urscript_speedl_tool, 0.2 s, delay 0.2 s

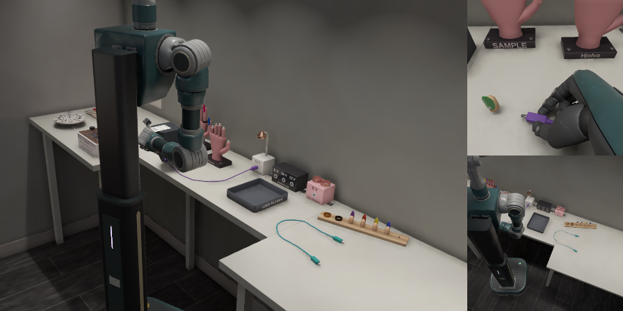R -259 802 1857, -21 82 53, 93 1 36, 1, tips 16 34 125, 16 57 126, 6 44 69, -10 40 61, -21 40 55. Base. Camera 823, 2 38 92, 100 -4 0

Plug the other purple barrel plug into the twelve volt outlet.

speedl(in_tool([-0.053, 0.113, -0.193, -0.26, -0.15, 0.40]), a=5)
rq_move(255)
set_thumb([0.005, 0.004, 0.000])
set_index([0.000, 0.000, 0.000])
set_middle([0.000, 0.000, 0.000])
set_ring([0.000, 0.005, -0.003])
set_little([0.000, 0.000, 0.000])
set_base([0.000, 0.000, 0.00])
